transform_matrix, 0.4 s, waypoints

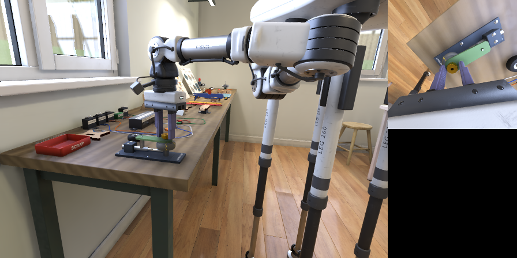R 606 77 74, -1 1 -100, 69 -72 -1, 31. Base. Camera 673 672 252, -23 -94 -26, -97 24 2
matrix: 0.720 0.694 -0.010 0.606 0.694 -0.720 0.009 0.077 -0.001 -0.014 -1.000 0.074; gripper: 0.031
base: 0.000 0.000 0.000

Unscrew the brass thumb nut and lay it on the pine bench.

matrix: 0.990 -0.142 -0.007 0.606 -0.142 -0.990 0.010 0.077 -0.008 -0.009 -1.000 0.074
